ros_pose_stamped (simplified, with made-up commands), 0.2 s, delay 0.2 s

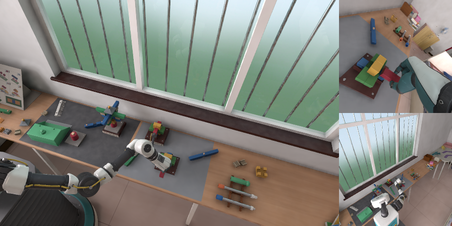R 420 -702 82, -1 -2 -100, 1 -100 2, 9, tips 16 31 124, 15 64 125, 6 45 62, -10 43 56, -22 42 51. Base. Camera -99 -854 1228, 62 17 -77, 31 -95 4
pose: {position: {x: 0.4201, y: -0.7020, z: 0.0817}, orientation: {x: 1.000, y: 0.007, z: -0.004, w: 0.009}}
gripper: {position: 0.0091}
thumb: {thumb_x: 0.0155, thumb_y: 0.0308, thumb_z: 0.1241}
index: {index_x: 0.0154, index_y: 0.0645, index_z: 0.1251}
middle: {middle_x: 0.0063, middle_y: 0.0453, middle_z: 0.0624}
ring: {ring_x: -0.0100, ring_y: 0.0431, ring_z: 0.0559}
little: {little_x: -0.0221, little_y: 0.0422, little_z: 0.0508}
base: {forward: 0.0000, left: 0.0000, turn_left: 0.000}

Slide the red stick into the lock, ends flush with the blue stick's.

pose: {position: {x: 0.4340, y: -0.7008, z: 0.0786}, orientation: {x: 1.000, y: 0.006, z: -0.006, w: 0.010}}
gripper: {position: 0.0000}
thumb: {thumb_x: 0.0162, thumb_y: 0.0417, thumb_z: 0.1211}
index: {index_x: 0.0172, index_y: 0.0537, index_z: 0.1222}
middle: {middle_x: 0.0063, middle_y: 0.0446, middle_z: 0.0629}
ring: {ring_x: -0.0102, ring_y: 0.0430, ring_z: 0.0558}
little: {little_x: -0.0216, little_y: 0.0418, little_z: 0.0511}
base: {forward: -0.0002, left: -0.0002, turn_left: 0.000}
